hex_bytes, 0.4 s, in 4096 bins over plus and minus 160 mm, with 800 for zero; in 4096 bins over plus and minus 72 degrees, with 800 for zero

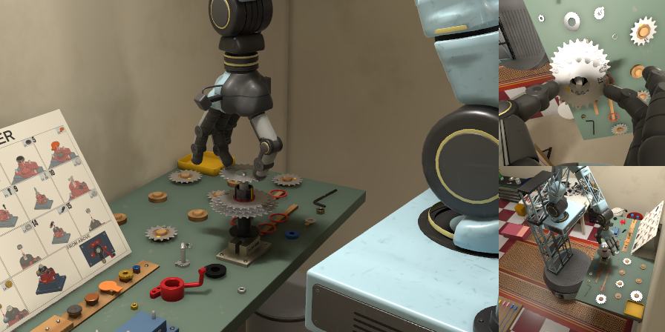R -13 438 1137, 1 100 0, -67 0 74, 64, tips 0 -45 169, 30 96 176, 0 42 171, -30 94 176. Camera 618, 0 36 93, 100 0 0

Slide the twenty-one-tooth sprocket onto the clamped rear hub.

80D7FC8FB8027FB842ADD800800800800800800800800800800800800
